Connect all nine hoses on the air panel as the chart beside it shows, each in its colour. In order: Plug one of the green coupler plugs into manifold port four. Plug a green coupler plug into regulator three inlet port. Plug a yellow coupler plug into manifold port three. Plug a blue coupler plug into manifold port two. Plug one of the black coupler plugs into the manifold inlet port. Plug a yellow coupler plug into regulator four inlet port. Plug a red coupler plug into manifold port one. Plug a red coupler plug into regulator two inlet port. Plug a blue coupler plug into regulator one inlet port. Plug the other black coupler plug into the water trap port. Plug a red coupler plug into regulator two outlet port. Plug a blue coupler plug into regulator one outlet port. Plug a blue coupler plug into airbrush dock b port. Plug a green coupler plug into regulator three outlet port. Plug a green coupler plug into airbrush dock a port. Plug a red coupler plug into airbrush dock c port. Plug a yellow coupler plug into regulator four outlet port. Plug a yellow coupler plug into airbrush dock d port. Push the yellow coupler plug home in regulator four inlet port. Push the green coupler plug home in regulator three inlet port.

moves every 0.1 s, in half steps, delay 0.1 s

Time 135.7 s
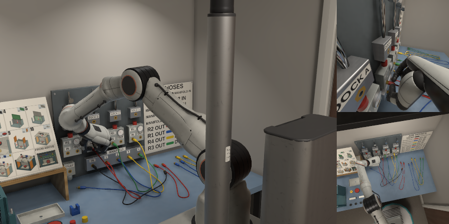C515 R414642619472586542584500555002t524550655i526582658m509564589r485561579l469559572e480545511

Rm500497510l501496505
Rm500497511r500498510l501498507
Rt501499500m500500509r500498507l501499505
Rm499501506r500500505
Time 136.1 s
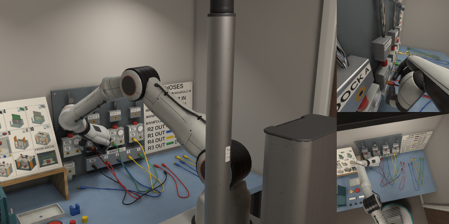C515 R414642619472586542584500555010t524544655i525589657m509560600r486558588l469556579e480545511

Rr500500503l500500502
R505496494m500501502r500500503l500500502
R513490486l500500503
R519484473m500500501r500499502
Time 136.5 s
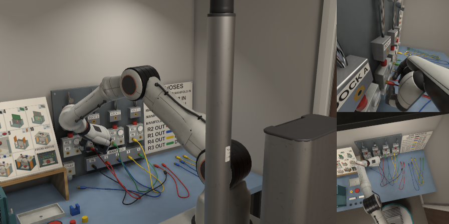C515 R415642617472586542584500555010t525544655i525590657m509562605r486558593l469556583e480544510

R521480459l501500502
R513480442500498500500
R502480426500494500500
R485496416500482500500
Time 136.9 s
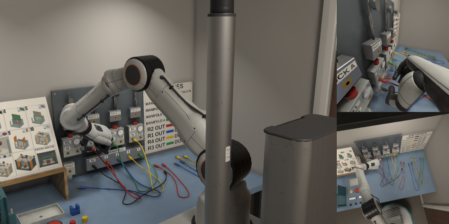C515 R417638606471586542582501557010t525544655i525590657m509562605r486557594l470556584e484534503

R467526413500466500500
R466556425502456501500
R475574447502452501500
R486582467501452503500
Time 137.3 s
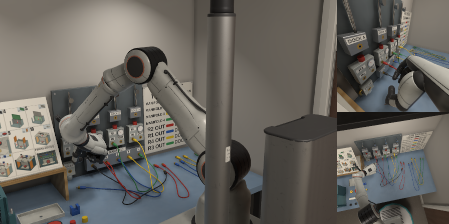C515 R409648590459585533562499579010t525544655i525590657m509562605r486557594l470556584e485530497

R492584488500458504500
R497574501498468504500
R500562504499476502500
R501548503501484503500
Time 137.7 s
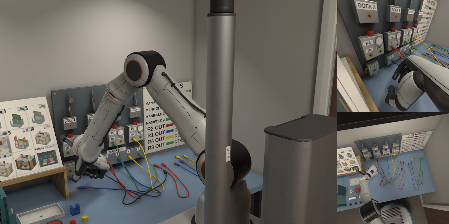C515 R406665588452585521539500592010t525544655i525590657m509562605r486557594l470556584e484534503

R502532501
R502518501
R502506501500500500500
hold
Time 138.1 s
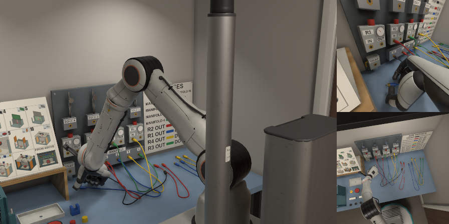C515 R406670588450585519536500593010t525544655i525590657m509562605r486557594l470556584e482537505

hold
R502498501
R503502503
R506506511500498500500
R508510512
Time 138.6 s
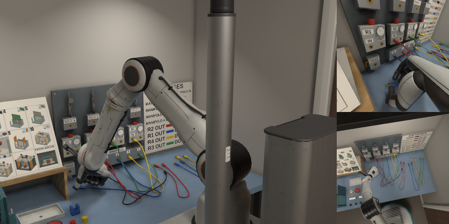C515 R406670588450585519536500593010t525544655i525590657m509562605r486557594l470556584e482538505

R506514507
R504518500
R503518499
R503514499
